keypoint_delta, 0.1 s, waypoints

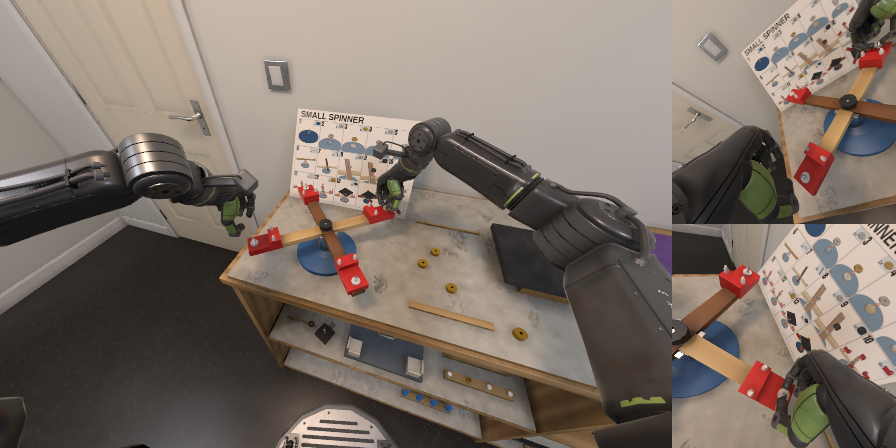R 141 403 479, -1 94 -34, -33 32 89, 3, tips 18 32 107, 18 58 107, 7 43 69, -9 41 61, -21 40 55. L -197 339 354, 0 100 0, -11 0 -99, 15, tips 17 -25 106, 17 -68 108, 6 -43 74, -9 -40 66, -21 -39 59. Base. Head 3 44. Camera 518, 0 69 72, 100 0 0

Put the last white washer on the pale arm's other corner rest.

R500502500499502504502499496t500500499i500499499m500500500r500500500l501500501 L500500499500501497501500506t500500500i500500500m500500499r500500500l500500501 B500501501 E504500
